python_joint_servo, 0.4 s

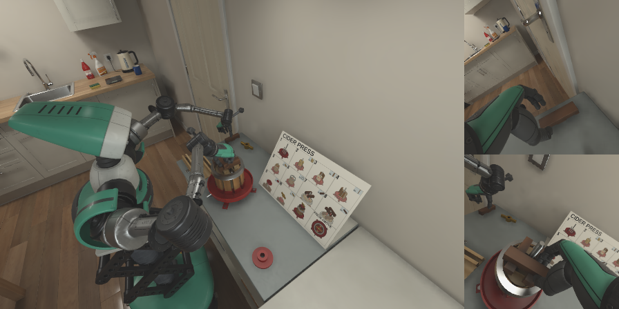R joints 129 40 -103 122 -101 63 -102, 456 -4 219, -3 16 -99, 97 23 1, 18, tips 15 30 124, 23 63 125, 7 63 125, -10 43 56, -22 42 51. L joints 112 41 -124 69 74 -89 134, 606 419 64, 14 4 -99, 23 -97 -1, 44, tips 15 -17 124, 24 -76 125, 6 -76 125, -10 -40 66, -21 -39 60. Torso joints 221. Base. Camera 318 -680 831, 20 74 -64, 93 -35 -11
right.servo_j([2.246, 0.702, -1.805, 2.125, -1.763, 1.095, -1.788])
right.gripper.move(0.018)
right.move_thumb(0.015, 0.030, 0.124)
right.move_index(0.023, 0.063, 0.125)
right.move_middle(0.007, 0.063, 0.125)
right.move_ring(-0.010, 0.043, 0.056)
right.move_little(-0.022, 0.042, 0.051)
left.servo_j([1.948, 0.720, -2.157, 1.206, 1.299, -1.551, 2.337])
left.gripper.move(0.044)
left.move_thumb(0.015, -0.017, 0.124)
left.move_index(0.024, -0.076, 0.125)
left.move_middle(0.006, -0.076, 0.125)
left.move_ring(-0.010, -0.040, 0.066)
left.move_little(-0.021, -0.039, 0.060)
torso.move(0.221)
base.move(0.000, 0.000, 0.000)

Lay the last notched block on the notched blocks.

right.servo_j([2.254, 0.682, -1.810, 2.121, -1.767, 1.122, -1.792])
right.gripper.move(0.004)
right.move_thumb(0.017, 0.053, 0.116)
right.move_index(0.022, 0.051, 0.121)
right.move_middle(0.006, 0.051, 0.120)
right.move_ring(-0.011, 0.043, 0.056)
left.move_thumb(0.014, -0.017, 0.124)
